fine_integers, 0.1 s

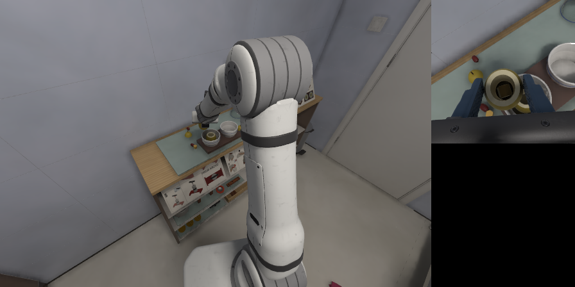R 669 87 981, 72 0 -69, -7 -100 -7, 52. Camera 4 137 1472, 71 -11 -70, -16 -99 0
66884,8727,98082,-28481,1401,-12157,5205

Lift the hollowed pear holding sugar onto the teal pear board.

64965,12944,95887,-28814,2330,-11748,5021
